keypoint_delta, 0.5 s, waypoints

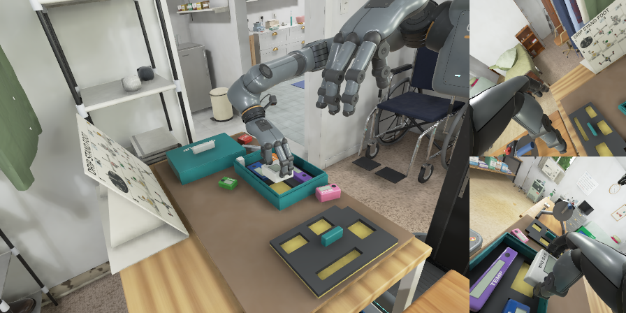R 63 408 626, 5 99 -13, 43 -13 -89, 67, tips 17 4 124, 27 87 125, 6 88 124, -13 42 57. L 165 143 399, 0 100 0, 86 0 51, 96, tips 17 13 122, 29 -106 123, 6 -107 125, -18 -107 121. Camera 1330, -6 50 86, 99 13 0

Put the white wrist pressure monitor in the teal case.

R503529506507498484503500515t501517500i499491500m500492499r500499500 L500500500
